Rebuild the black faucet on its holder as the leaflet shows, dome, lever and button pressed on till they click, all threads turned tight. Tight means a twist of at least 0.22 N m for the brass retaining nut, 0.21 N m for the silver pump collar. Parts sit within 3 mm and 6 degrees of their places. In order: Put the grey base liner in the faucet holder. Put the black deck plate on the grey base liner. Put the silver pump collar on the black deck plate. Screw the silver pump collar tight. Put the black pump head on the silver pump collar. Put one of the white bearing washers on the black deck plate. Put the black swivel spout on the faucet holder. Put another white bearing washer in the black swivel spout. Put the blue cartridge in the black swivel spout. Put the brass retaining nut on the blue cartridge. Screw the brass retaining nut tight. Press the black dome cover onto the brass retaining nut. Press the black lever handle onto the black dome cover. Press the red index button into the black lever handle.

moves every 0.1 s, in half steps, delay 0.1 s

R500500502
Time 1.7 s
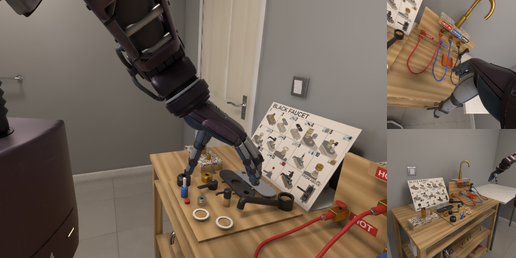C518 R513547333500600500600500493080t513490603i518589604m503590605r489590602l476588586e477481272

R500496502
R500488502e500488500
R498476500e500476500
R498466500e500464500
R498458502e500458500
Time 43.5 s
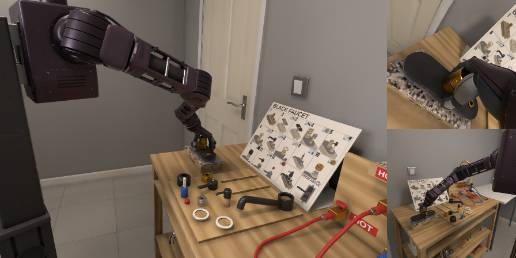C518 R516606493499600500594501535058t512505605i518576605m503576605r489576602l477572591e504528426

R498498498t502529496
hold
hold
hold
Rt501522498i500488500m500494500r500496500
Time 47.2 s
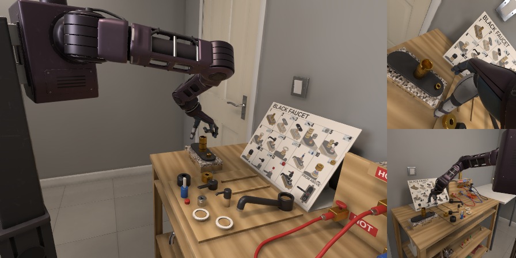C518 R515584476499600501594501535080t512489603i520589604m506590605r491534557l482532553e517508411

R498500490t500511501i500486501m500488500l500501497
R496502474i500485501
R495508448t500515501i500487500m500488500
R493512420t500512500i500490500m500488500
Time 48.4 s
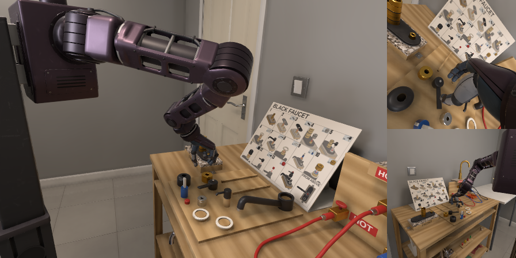C518 R512594425500600500594500534034t513517604i520564605m506564605r491534555l482533550e518512368

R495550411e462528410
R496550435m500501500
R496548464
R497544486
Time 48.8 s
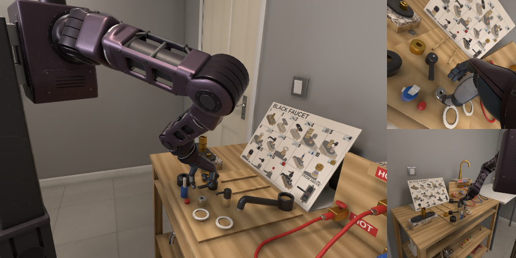C518 R511604411500600500594500534040t513513604i520566605m506566605r491534555l482533550e512517356

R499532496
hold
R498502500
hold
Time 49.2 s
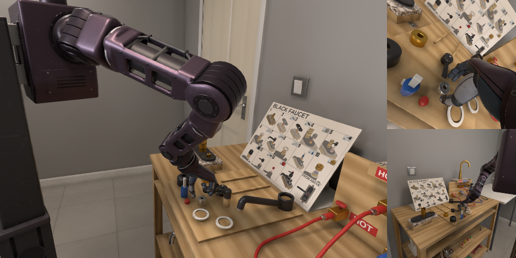C518 R511608410500600500594500535040t513513604i520566605m506566605r491534555l482533550e512519356

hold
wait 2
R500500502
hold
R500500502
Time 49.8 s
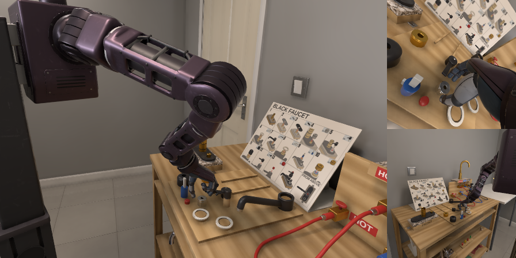C518 R511608410500600500594500534040t513513604i520566605m506566605r491534555l482533550e512519357

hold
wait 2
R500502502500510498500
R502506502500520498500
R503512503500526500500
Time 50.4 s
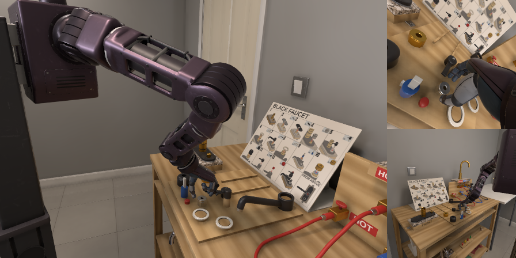C518 R512609410500600500596500528040t513513604i520566605m506566605r491534555l482533550e512521358

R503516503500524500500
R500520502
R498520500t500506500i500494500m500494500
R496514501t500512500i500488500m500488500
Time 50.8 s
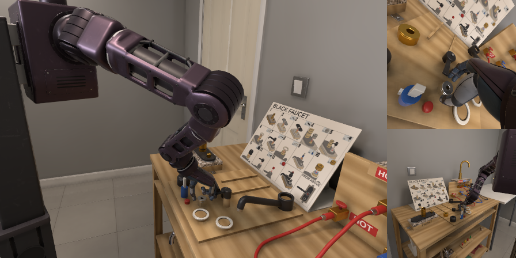C518 R512613410500600500598500518036t513515605i520564605m506563605r491534555l482533550e512524361

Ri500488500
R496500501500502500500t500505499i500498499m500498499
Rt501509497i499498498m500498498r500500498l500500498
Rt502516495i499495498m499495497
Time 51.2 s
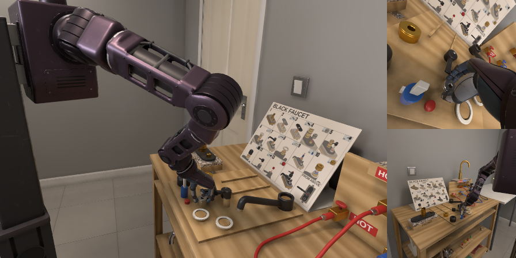C518 R512614410500600500599500517025t513521604i520559605m506559605r491534555l482533550e512525361

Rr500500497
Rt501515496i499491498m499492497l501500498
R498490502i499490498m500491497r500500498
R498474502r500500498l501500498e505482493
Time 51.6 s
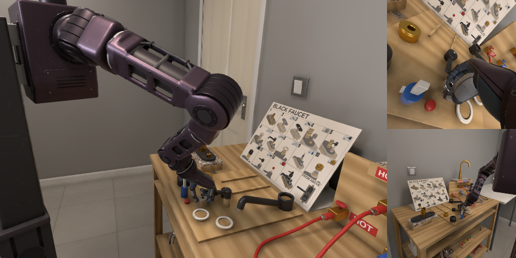C518 R512613410500600500599500517023t513523604i520558605m505558604r491534552l482533547e512525361

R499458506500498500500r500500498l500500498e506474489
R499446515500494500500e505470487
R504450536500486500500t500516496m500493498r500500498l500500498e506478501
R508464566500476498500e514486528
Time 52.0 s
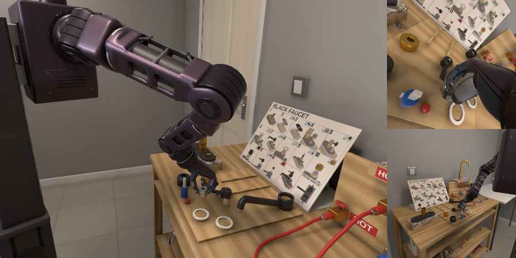C518 R512604414500600500598500521023t513522604i520558605m505557604r492533550l482533545e513520360

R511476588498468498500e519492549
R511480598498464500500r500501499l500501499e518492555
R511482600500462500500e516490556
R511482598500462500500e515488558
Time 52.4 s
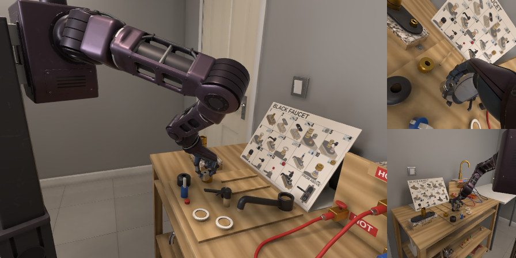C518 R515599433501600499589500545023t512522604i520558605m505558605r492534548l482534544e517518371

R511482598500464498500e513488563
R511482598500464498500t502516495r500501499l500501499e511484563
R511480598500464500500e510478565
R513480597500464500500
